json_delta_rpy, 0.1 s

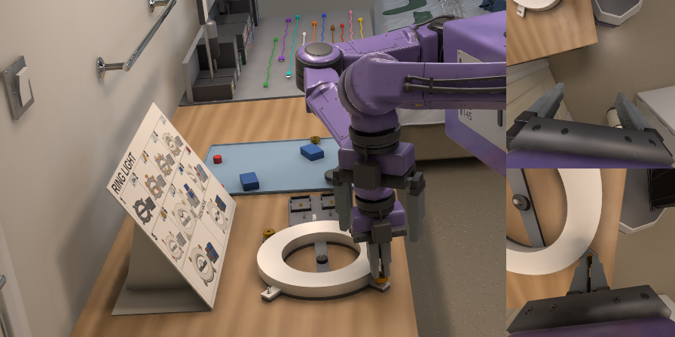R 381 79 45, 0 0 -100, -99 16 0, 9. L 472 328 281, 0 0 -100, -72 69 0, 94. Base. Camera 855 1316 868, -19 -89 -41, -96 26 -12

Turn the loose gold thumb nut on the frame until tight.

{"right": {"position": {"x": -0.1, "y": 0.0, "z": -0.4}, "rotation": {"roll": 0.0, "pitch": 0.0, "yaw": 11.1}, "grip": 0.10}}
